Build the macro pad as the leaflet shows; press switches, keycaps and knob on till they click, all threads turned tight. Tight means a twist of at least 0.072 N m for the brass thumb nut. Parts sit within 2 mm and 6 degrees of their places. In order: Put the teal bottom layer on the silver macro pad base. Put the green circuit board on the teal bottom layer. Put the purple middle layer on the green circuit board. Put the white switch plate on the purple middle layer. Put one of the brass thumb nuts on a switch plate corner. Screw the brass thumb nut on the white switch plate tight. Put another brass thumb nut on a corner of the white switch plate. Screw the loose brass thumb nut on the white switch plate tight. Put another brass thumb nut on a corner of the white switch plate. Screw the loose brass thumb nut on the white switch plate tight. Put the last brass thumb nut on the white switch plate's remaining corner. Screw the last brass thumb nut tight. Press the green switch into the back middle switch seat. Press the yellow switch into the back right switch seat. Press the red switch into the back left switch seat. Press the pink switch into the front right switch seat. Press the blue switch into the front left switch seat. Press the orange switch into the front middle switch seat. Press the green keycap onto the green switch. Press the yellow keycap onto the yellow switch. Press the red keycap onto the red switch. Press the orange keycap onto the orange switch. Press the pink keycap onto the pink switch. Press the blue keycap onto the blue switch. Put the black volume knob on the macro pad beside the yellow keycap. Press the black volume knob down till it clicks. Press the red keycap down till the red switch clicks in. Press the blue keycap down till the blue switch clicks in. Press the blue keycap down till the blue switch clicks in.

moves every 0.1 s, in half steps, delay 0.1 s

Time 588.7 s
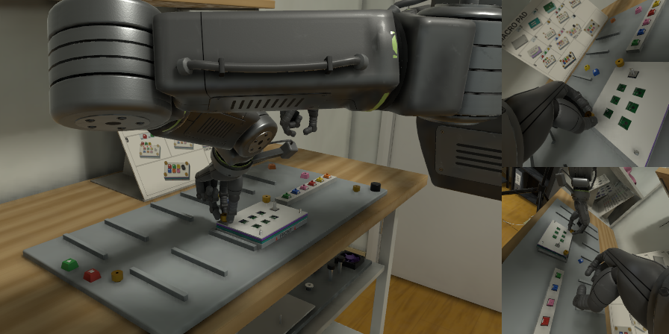C517 R526553480500600500415500447010t515523590i514556591m506536562r492534555l482533550e614491515 L491576431500600500544500410007t517471604i518450605m502454604r492466553l482466548e471507344

Lm502501499
Lt496490497i501508498
Lm502502499
Lt497489497i501508498m502503499
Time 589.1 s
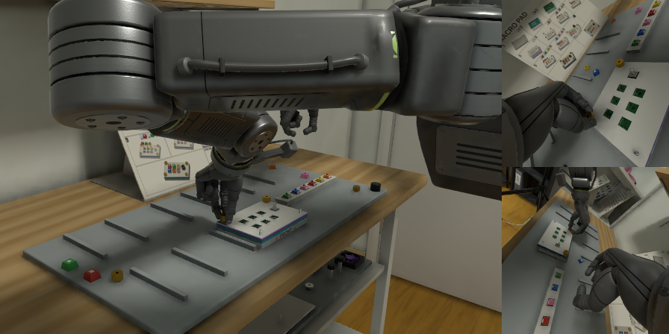C517 R527553481500600500415500448010t515523590i514556591m506536562r492534555l482533550e614491515 L491576431500600500544500410008t513472605i518451606m505452605r492466553l482466548e471507344

Li500508498m502503498
Lt498489497m502503498
Li499507498
Lt499502500i503499500m500497500
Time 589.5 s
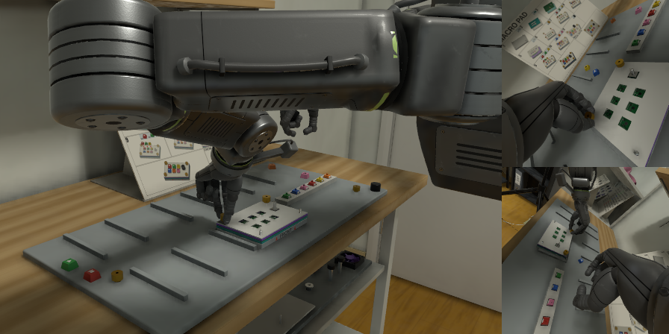C517 R527553480500600500415500448010t515523590i514556591m506536562r492534555l482533550e614491515 L491576431500600500544500410007t510472605i521454606m508450605r492466553l482466548e471507344

Lt499505500i505497500m499495500
Lm498495500
Lt503504500i501495500m496498500
Lt507502500i497494500m494502500
